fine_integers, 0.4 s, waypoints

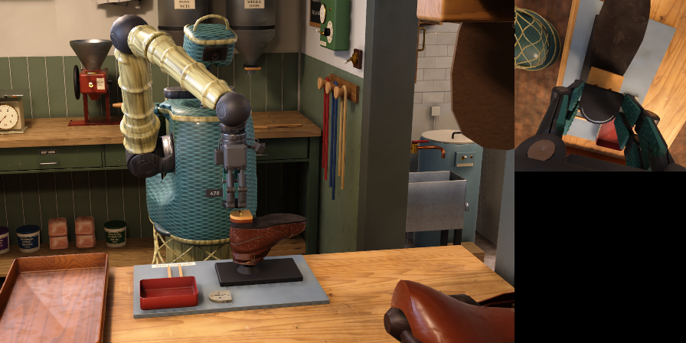R 751 -33 1093, 0 0 -100, 100 -4 0, 56. Camera 2426 -344 1629, -94 21 -26, 22 98 0
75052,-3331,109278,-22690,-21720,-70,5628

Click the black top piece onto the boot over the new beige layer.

75137,-1102,107878,-22742,-21715,31,4529
